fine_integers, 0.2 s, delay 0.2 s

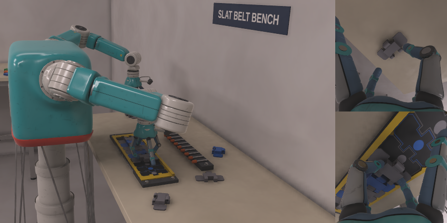R 312 -157 34, 0 0 -100, -100 0 0, 37, tips 0 -25 122, 92 0 112, 0 26 122, -94 0 111. L 433 415 80, 1 0 -100, 21 -98 0, 62, tips 0 38 123, 96 0 108, 0 -37 123, -97 0 108. Base. Camera -88 -1376 586, 35 89 -29, 93 -36 3
31231,-15724,3448,-22214,22201,26,3733,0,-2505,12199,9178,0,11239,0,2569,12214,-9376,0,11072,43309,41519,8020,-31220,-3269,-90,6168,0,3759,12329,9637,0,10842,0,-3749,12325,-9669,0,10815,0,0,0

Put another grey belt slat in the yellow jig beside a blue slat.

31198,-14856,3111,-22204,22193,10,2265,0,25,10804,9502,0,10888,0,-1008,9946,-9756,0,10682,43315,41511,8021,-31199,-3289,-106,6174,0,3699,12299,9629,0,10850,0,-3834,12314,-9709,0,10777,2,0,-1
